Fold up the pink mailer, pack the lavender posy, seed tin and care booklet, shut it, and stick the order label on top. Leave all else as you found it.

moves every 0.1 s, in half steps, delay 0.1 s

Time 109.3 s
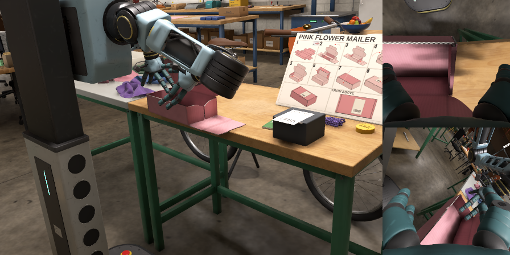C521 R471573569419534548506423564111t518428627i519573627m481573627r481427627e512550466 L458591623510599509437499577112t518593614i519406613m481407614r481592615e382559635

R564484477542514479500e390578459
R582504455531524476500e380560451
R592524432518530474500e374542446
R596540408507534472500e371524444
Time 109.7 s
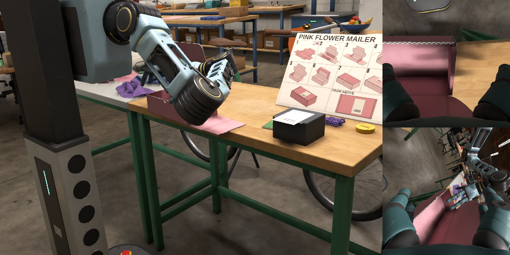C521 R483572564429532563501411546111t518428627i519573627m481573627r481427627e493561459 L458591623510599509437499577112t518593614i519406613m481407614r481592615e382559635

R592552390495536471500e373506445
R583556372485534470500e381492447
R568556365477532474500e392480453
R555550365475528477500e407472460
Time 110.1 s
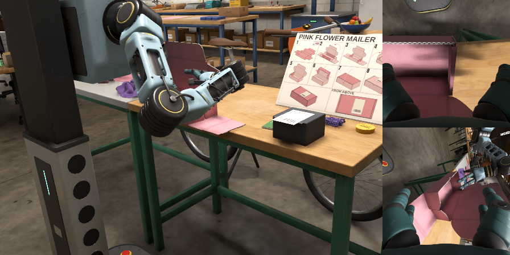C521 R498581545448544573497414550111t518427627i519573627m481573627r481427627e473561450 L458591623510599509437499577112t518593614i519406613m481407614r481592615e382559635

R541540374474522482500e421468468
R529530393476516486500e439470474
R517520417480512489500
R509512446485508493500
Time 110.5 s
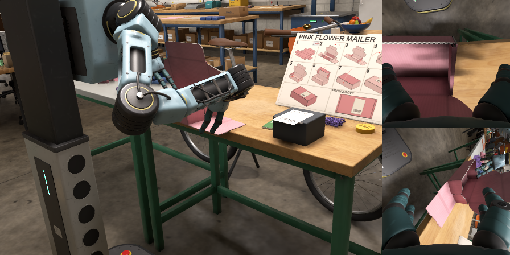C521 R504587527460558571496421562111t518427627i519573627m481573627r481427627e462556445 L458591623510599509437499577112t518593614i519406613m481407614r481592615e382559635

R504506472
hold
hold
hold
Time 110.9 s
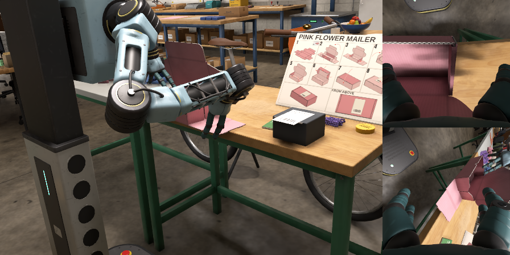C521 R505588523463561570496424564111t518427627i519573627m481573627r481427627e460555444 L458591623510599509437499577112t518593614i519406613m481407614r481592615e382559635

R508512496502496494500t500504503i500497502m500496503r500504503 L500496497t500493505i500507505m500507505r500493505
R516526492505494491500 L501492496t500487509i500513509m500513509r500487509e504490508
R525538491506492487500t500505503m500495503r500505503 L503492492t500487508i500513508m500513508r500487508e506486512
R529542490506492487500t500504502i500497502m500495502r500505502 L505494491t500488507i500513508m500512507r500488507e507484513
R529544490507492485500i500497502 L507496488t500490506i500511507m500510506r500491506e510486510
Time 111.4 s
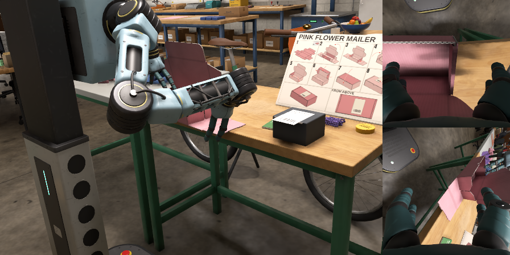C521 R507592523463561570490423562111t518432630i519570629m481569630r481431630e462556445 L459590622510599509437499577112t518581622i519417621m481418622r481581622e383558636

R529544490507492485500i500496502r500502501 L511498483t500488508i500511507m500513508r500487508e517488508
R529544490507492485500t500504501m500495502r500505502 L516498477t500489506i500512507m500512507r500488507e522486507
R529544490507492485500t500501500m500499501r500500501 L521500471t500488504i500512505m500512505r500487504e530490504
R527546491504492485500 L524498466t500489501i500511503m500512502r500488502e535486504
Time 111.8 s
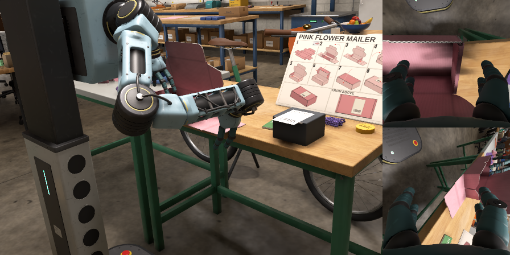C521 R512599521465561571481421559111t518435631i519567630m481565631r481435631e464559447 L461590619510599509437499577112t518568630i519430629m481431629r481568630e386555637

R525548494504492485500t500498500 L527494463t500494501i500510502m500507501r500493501e540482504
R520550498 L529486457498500499500t500496500m500506500r500495500e546476506
R516550500t500499500 L530486455t500496501i500506502m500505502r500495502e548474504
R512552501 L526510464t500499500i500501500m500501500r500499500e537486499
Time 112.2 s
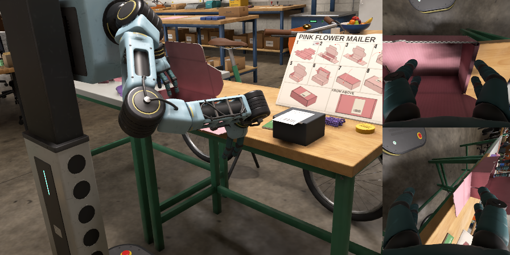C521 R517607520466562571474421556111t518434631i519566631m481566631r481434632e467561449 L466589613510599509437499577102t518559631i519441631m481441631r481559631e393552638

R509552505 L520538478i500501500
R508552506 L516562490m500499499r500501499
R505550507 L515570497
R503536505 L521572509
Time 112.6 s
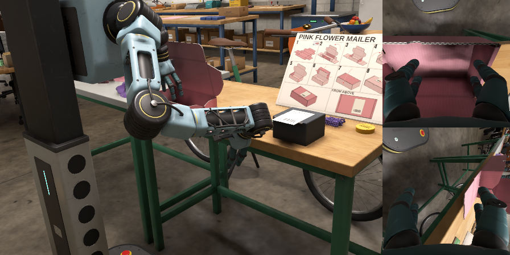C521 R519616521466562571473421555111t518434631i519566631m481566631r481434632e470564452 L470595610510599508437500577100t518558631i519442632m481442631r481558631e396553636

L529570521497500500500
L536554531490500510500
L541536535484500520500
L543520539478500528500
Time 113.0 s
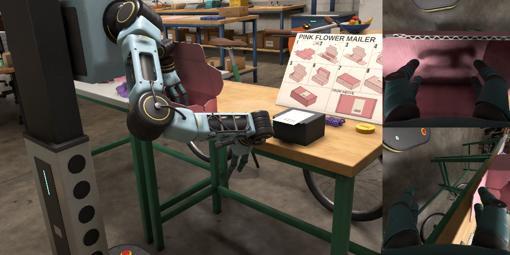C521 R519620521466562571473421556111t518434631i519566631m481566631r481434632e470564453 L474606613506600505437500577100t518558631i519442632m481442631r481558631e400555634

L543514536476500530500
L530516526481500521500
L516522512
L502520504
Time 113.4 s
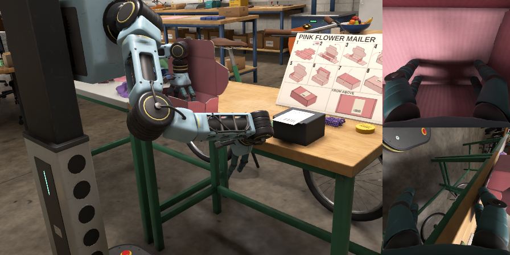C521 R519620521466562571473421556111t518434631i519566631m481566631r481434632e470564453 L481608618492599493437500577100t519558631i519442631m481442631r481558631e410552630

L498518503
L498516503
R500500503 Lr500498501
hold
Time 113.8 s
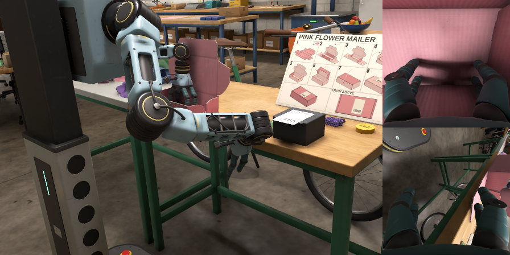C521 R519619521466562571473421556111t518434631i519566631m481566631r481434632e470564453 L481609618492599493437500577100t519558631i519442631m481442631r481559630e410552630

Lm500500501
hold
hold
R503500505 Lr500497502
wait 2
